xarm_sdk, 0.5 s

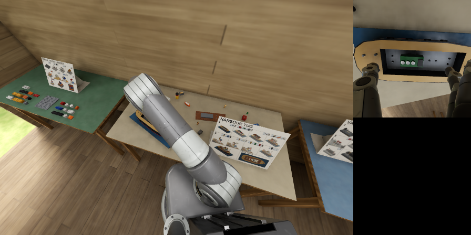R 625 293 109, 0 0 -100, -72 -70 0, 152, tips 0 -91 177, 30 122 159, 0 90 178, -30 124 157. Base. Camera 12 149 926, 57 -7 -82, -12 -99 0
arm.set_servo_cartesian([625.1, 293.3, 109.4, -179.9, -0.1, -45.7])
arm.set_gripper_position(850)
arm.move_thumb(0.0, -91.4, 176.7)
arm.move_index(30.3, 122.0, 159.4)
arm.move_middle(0.0, 90.0, 178.1)
arm.move_ring(-30.3, 124.4, 157.3)
base.move(0.0, 0.0, 0.0)

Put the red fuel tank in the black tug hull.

arm.set_servo_cartesian([622.7, 256.4, 121.2, -179.9, -0.1, -43.9])
arm.set_gripper_position(710)
arm.move_thumb(0.0, -76.1, 175.5)
arm.move_index(30.3, 125.4, 156.1)
arm.move_middle(0.0, 71.1, 177.5)
arm.move_ring(-30.3, 124.0, 157.7)
base.move(0.1, 0.0, 0.0)
